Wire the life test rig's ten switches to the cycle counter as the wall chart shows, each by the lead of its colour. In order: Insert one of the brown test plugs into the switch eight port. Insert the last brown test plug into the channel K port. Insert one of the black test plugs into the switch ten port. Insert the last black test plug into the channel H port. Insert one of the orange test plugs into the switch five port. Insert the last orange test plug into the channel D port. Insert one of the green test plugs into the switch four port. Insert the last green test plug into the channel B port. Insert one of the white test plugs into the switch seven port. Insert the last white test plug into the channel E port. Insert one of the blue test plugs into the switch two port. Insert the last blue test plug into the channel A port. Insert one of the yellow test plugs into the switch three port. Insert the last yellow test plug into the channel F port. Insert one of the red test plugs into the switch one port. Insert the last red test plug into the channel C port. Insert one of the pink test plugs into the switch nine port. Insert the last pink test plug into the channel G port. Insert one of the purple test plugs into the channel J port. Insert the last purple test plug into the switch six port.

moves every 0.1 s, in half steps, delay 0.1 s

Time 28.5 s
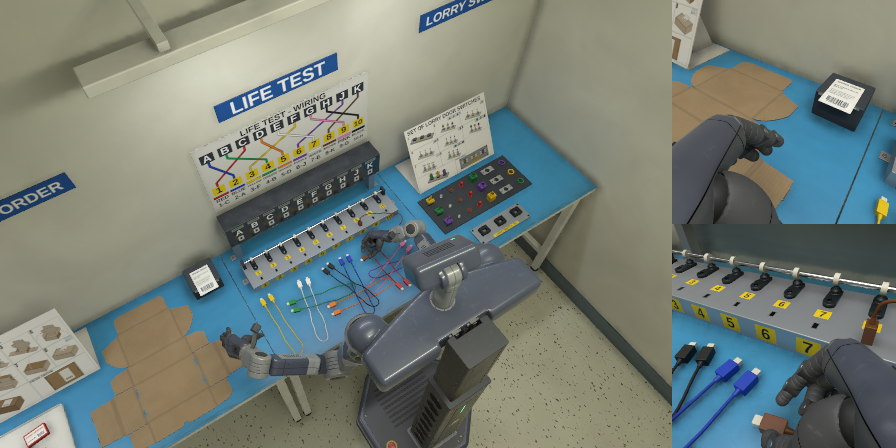C556 R512952512452577458434500575012t515528625i516566626m507543574r490540566l479539560e595929451 L403915416510577563599500485096t515512623i521394624m504394625r487393622l472396602e482926390

R501522499
R503516500
hold
hold
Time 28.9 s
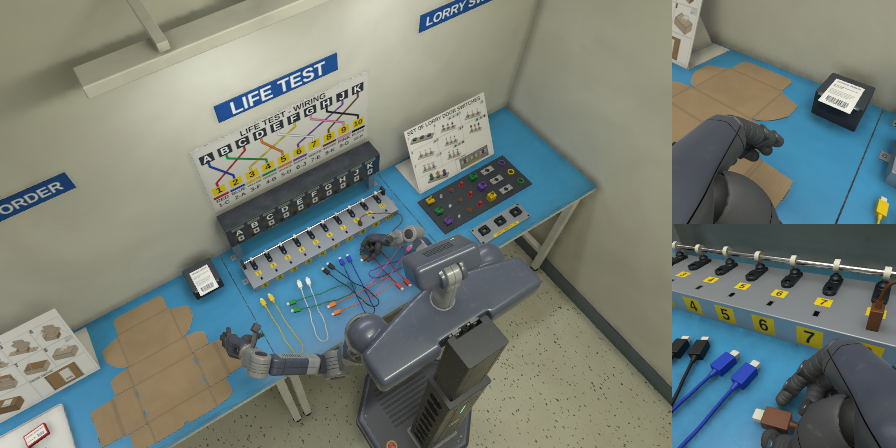C556 R511956512452577458435500576012t515528625i516566626m507543574r490540566l479539560e596930450 L403915416510577563599500485096t515512623i521394624m504394625r487393622l472396602e482926390

R501500499
hold
Rt500505500i500495500
Ri500494500
Rt500506500i500493500
Rt499505500i500493500
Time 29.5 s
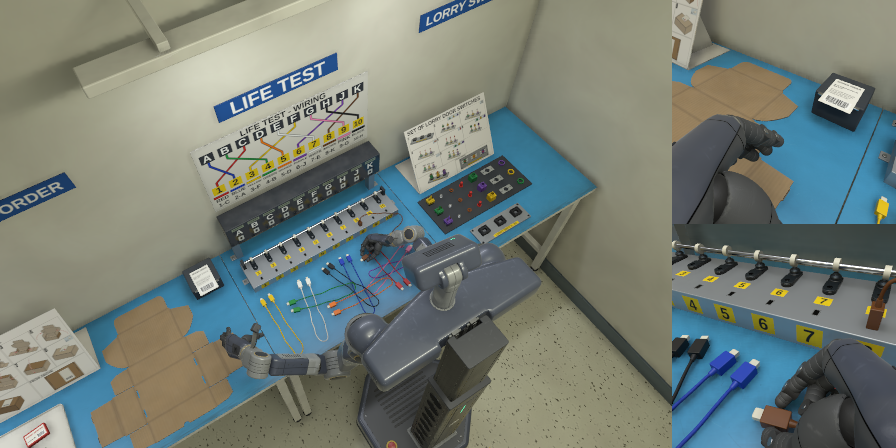C556 R511957512452577458435500576008t516530625i516563626m507543574r490540566l479539560e596930450 L403915416510577563599500485096t515512623i521394624m504394625r487393622l472396602e482926390

Rt499503499i500496499
Rt500509497i501490496m500500499r500500498l500500498
Rt501516494i503484493m500500497r500500497l500500497
Rt501511497i502490497l501500497
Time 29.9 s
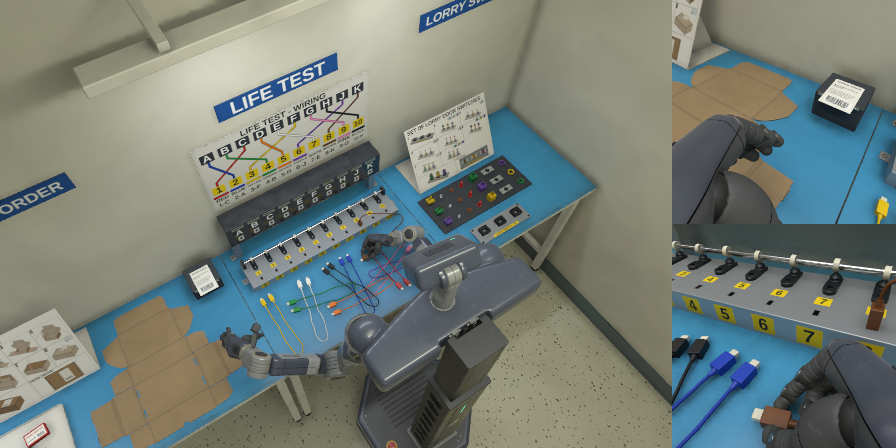C556 R511957512452577459435500576005t515531625i516560626m507543574r490540566l479539560e596930450 L403915416510577563599500485096t515512623i521394624m504394625r487393622l472396602e482926390

Rt500509498i501493498m500500497r500500497l501500497
Rt500508498m500500497r500500497
Rm500500497l500500498
Rm500500497r500500497l500500498
